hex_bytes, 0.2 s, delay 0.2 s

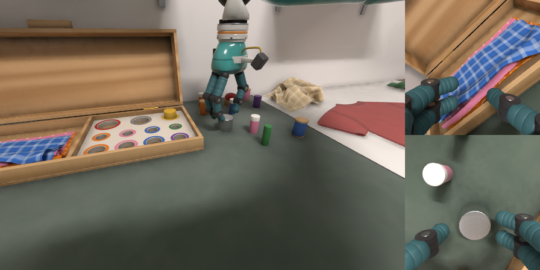R 59 160 396, 1 100 0, -74 1 -67, 49, tips 0 -33 146, 12 32 147, -12 32 147. L -379 125 163, -27 47 84, 77 63 -10, 29, tips 0 24 145, 12 -23 147, -12 -23 147. Base. Head -24 30. Camera 209, 0 50 87, 100 0 0

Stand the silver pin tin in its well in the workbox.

7FD8038448008008009D6800800800800800800800800800800800800800800800C37800800800800800800800800800800800800800800
